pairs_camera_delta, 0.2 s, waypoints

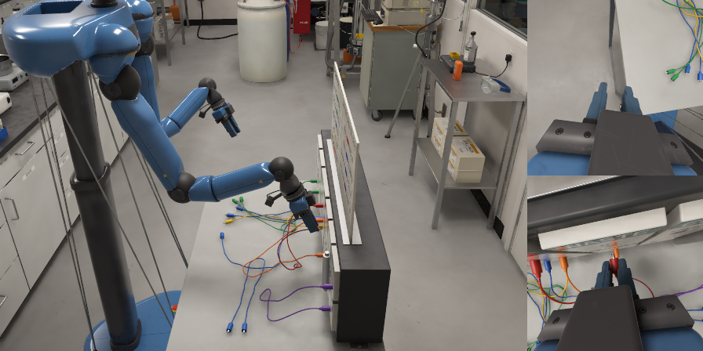R 154 157 1581, 46 78 42, -5 49 -87, 14. L -122 -184 2160, 49 82 28, -33 48 -81, 28. Base. Camera 1094, -3 -87 -49

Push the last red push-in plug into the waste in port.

R: position x=+29 y=-1 z=-1 rotation rx=-0.3 ry=-1.1 rz=+0.3 grip=-13 | L: position x=+0 y=+0 z=+0 rotation rx=-0.1 ry=-0.3 rz=+0.3 | base forward=+0 left=+0 turn_left=+0.0
